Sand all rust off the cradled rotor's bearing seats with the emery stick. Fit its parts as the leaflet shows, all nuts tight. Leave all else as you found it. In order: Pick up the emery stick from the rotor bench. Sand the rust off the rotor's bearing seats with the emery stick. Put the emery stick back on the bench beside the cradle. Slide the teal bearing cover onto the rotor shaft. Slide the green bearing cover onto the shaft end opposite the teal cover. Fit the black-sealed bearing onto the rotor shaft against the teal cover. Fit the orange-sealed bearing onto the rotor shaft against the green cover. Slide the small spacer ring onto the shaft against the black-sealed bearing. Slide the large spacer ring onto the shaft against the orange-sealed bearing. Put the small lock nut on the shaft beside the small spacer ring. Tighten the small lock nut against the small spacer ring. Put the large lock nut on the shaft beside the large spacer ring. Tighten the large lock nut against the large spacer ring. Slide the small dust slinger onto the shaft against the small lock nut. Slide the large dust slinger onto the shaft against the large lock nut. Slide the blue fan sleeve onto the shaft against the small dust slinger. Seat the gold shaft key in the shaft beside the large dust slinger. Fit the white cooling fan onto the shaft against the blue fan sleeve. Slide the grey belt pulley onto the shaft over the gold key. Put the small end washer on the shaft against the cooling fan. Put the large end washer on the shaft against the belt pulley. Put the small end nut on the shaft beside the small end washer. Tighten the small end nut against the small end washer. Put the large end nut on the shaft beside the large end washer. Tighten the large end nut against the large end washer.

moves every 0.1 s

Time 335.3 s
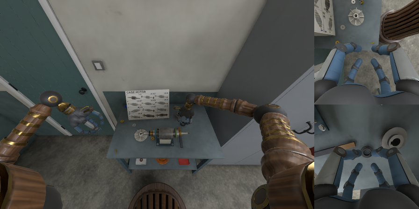C546 R563710397500600500586500551047t500467679i533500679m500534679r467500679e630600327 L400656345542591501568469434048t500534679i534500679m500466679r466500679e342624249 E500546

hold
L501499499
R502499499 L502499499
L503499499
R502500499
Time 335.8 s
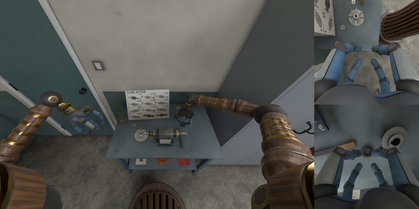C546 R563710397500600500586500551047t500467679i533500679m500534679r467500679e630600327 L400656345542591501568469434048t500534679i534500679m500466679r466500679e342625249 E500546

hold
hold
hold
R501509499
R501520499
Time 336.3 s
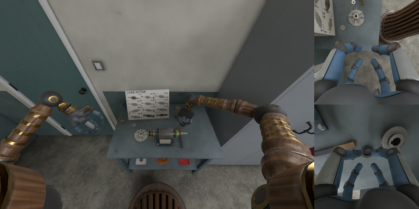C546 R564711397500600500586500551047t500467679i533500679m500534679r467500679e630601327 L400656345542591501568469434048t500534679i534500679m500466679r466500679e343625249 E500546

R500525499
R500523500e490512503
R501515499
R501507498
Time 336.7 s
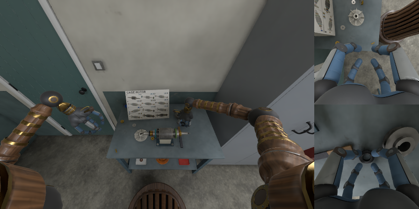C546 R563721397500600500586500551047t500467679i533500679m500534679r467500679e627607327 L400656345542591501568469434048t500534679i534500679m500466679r466500679e342625249 E500546

R500502499
hold
hold
R501499499t500503500i497500500m500498500r502500500
Rt500505500i492500500m500492500r508500500
